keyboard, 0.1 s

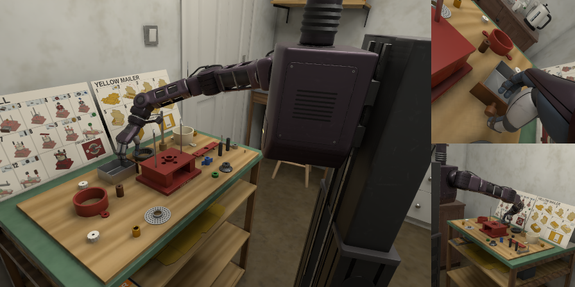R -288 461 824, 0 100 -1, -53 -1 -85, 43, tips 13 12 104, 20 67 105, 5 67 105, -9 34 56, -18 33 50. Base. Camera 523, 2 43 90, 100 -5 0

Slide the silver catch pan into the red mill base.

> f6 x8 index 0 -1 0 middle 0 -1 0
